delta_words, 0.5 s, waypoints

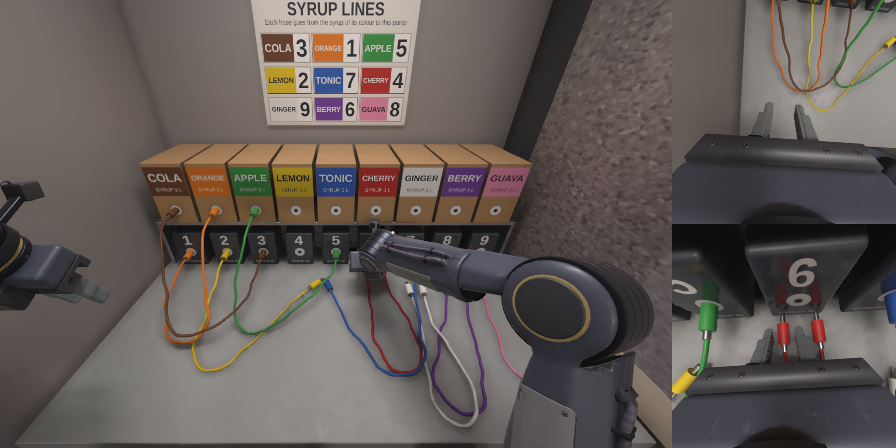R 88 492 570, -2 77 64, 100 0 3, 30. L -386 297 280, 0 90 43, 100 0 0, 30. Base. Head 0 31. Camera 514, 0 52 86, 100 0 0

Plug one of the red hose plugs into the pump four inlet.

R down 5 away 1 tipaway 0 close 30 L right 0 B500500500 E500501
